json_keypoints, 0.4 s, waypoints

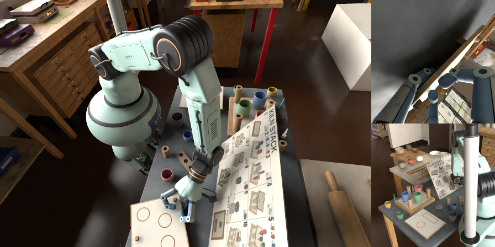R 259 -402 19, -39 -72 -57, -27 -51 82, 10, tips 0 0 147, 17 10 108, -16 10 108. Base. Camera 386 -554 705, -18 62 -76, 98 18 -9
{"arm": {"points": [306.1, -315.8, 87.4, 263.3, -394.7, 6.4, 255.2, -409.6, 30.6], "thumb": [0.0, -0.3, 146.8], "index": [16.6, 9.7, 108.4], "middle": [-16.3, 9.5, 108.4]}, "base": [0.0, 0.0, 0.000]}

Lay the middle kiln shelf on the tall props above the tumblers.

{"arm": {"points": [307.6, -311.1, 88.9, 260.9, -396.8, 17.5, 254.1, -409.5, 43.3], "thumb": [0.0, -0.4, 146.9], "index": [16.7, 9.5, 108.1], "middle": [-15.9, 9.0, 108.2]}, "base": [-0.2, 0.0, 0.000]}
